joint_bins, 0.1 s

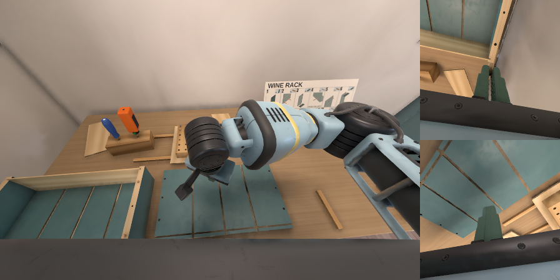R joints 107 13 -87 118 76 -100 128, 370 -6 166, 15 -7 -99, 42 91 0, 0. L joints 93 107 -65 95 98 -83 -6, 332 668 247, 18 2 -98, -9 100 0, 6. Torso joints 421. Base. Head 0 50. Camera 183 0 564, 64 0 -77, 0 -100 0

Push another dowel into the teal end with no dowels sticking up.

128 128 128 128 128 128 128 0 125 129 118 129 129 141 126 1 128 128 128 128 128 128
